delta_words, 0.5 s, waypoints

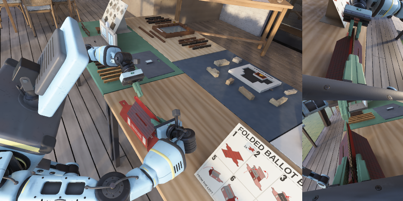R 69 637 617, -51 34 79, 84 0 54, 16. L -8 585 736, 47 48 -75, -85 -1 -53, 0. Base. Camera 1587, 5 64 76, 100 -8 0

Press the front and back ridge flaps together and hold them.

R down 1 tipaway 0 close 1 L left 4 down 30 near 3 tipaway 0 B500500500
